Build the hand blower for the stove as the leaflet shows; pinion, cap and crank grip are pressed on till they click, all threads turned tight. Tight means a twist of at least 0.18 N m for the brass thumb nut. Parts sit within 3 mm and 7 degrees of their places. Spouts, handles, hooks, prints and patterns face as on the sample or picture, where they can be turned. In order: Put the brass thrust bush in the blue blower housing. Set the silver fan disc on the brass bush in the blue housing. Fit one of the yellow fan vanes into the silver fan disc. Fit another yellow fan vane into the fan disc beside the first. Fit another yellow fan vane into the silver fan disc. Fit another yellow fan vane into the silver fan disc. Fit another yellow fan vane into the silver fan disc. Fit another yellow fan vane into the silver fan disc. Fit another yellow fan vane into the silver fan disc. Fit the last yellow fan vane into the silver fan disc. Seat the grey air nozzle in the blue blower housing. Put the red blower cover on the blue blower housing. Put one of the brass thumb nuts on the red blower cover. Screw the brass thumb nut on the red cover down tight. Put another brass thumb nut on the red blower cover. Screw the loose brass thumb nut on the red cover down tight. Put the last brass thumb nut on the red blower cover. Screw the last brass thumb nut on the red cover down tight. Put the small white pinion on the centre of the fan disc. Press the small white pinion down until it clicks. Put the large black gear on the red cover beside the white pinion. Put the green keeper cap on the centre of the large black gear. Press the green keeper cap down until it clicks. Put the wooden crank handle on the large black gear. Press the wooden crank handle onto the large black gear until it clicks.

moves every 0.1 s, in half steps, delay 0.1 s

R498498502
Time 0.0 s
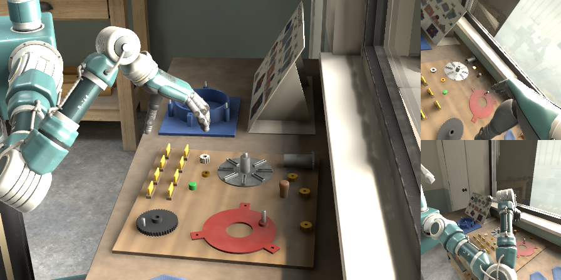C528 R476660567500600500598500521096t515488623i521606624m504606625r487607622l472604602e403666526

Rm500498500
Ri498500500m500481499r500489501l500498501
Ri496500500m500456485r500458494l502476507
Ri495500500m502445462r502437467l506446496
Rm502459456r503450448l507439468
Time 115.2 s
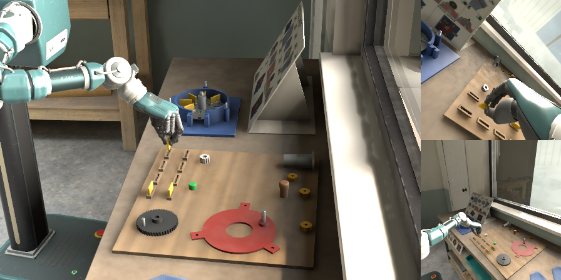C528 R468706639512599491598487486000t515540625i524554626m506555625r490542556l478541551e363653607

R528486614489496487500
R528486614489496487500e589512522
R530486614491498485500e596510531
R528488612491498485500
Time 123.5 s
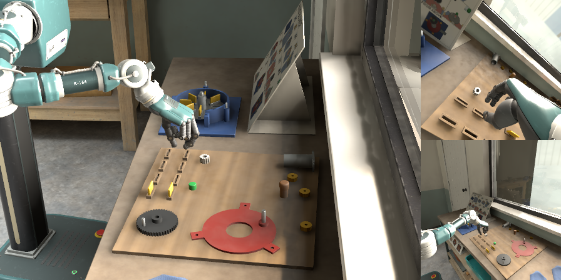C528 R475704626502600500599498484017t515531625i524562626m506562625r490540566l478540559e370656608

R481512394500502500500
R481512398500502500500
R484516413
R487516431498502502500
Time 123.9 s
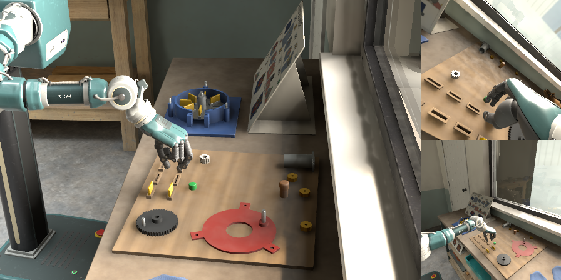C528 R471708604501600500599499483017t515531625i524562626m506562625r490540566l478540559e364655607

R491514453
R494512476
R497508490
hold
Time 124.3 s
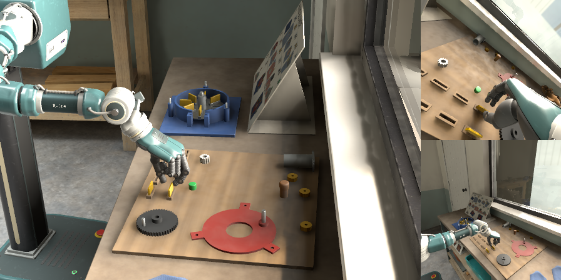C528 R469711595500600499598499483017t515531625i524562626m506562625r490540566l478540559e363656607

hold
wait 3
R500496506
hold
hold
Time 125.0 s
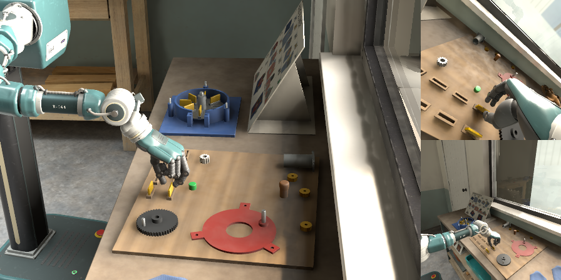C528 R469711595500600499598499482017t515531625i524562626m506562625r490540566l478540559e363656607

hold
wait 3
R498504502
R498512502
R498520502
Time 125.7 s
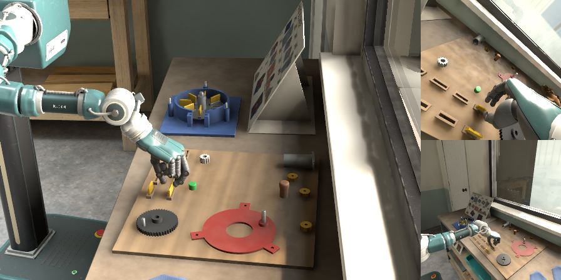C528 R469711595501600499598499482017t515531625i524562626m506562625r490540566l478540559e363656607

R498524502t500504500i500496500m500497500
R498520502t500507500i500494500m500495500
R500512502i500494500m500495500
Rt500506500i500494500m500495500
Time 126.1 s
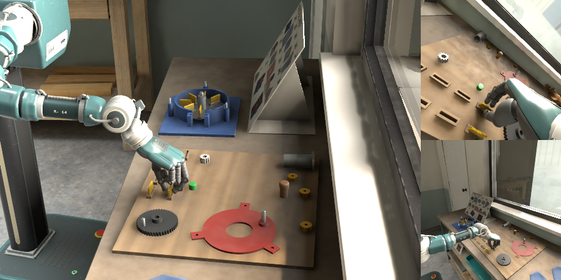C528 R469716595501600499598499483008t515535625i524558626m506558625r490540566l478540559e363657608

R498500504t500506500i500494500m500495500
Rt500506500i499494500m500495500
Rt500505499i499497499m500499500
Rt501509497i498496498m500498498r500500499l501500499
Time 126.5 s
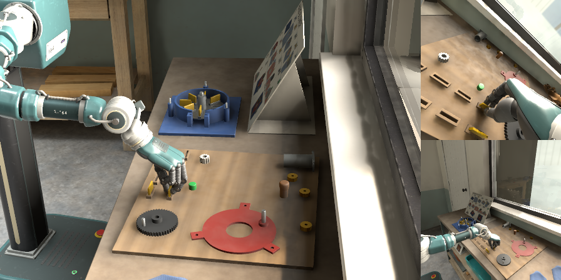C528 R469716595501600499598499482001t515538626i524554627m506554626r490540566l478540559e364657608

Rt501512495i499495497m500497497r500500497l501500497
hold
Rm500496498r500500497
Rt501510497i498494498r500500497l501500498
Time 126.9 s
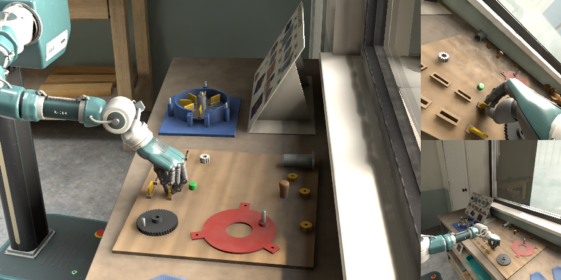C528 R469716595500600499598499482000t515540625i525554626m507555625r490540563l479540556e364657608

hold
Rm499496498r500500497l500500498
hold
Rr500501497l500500498
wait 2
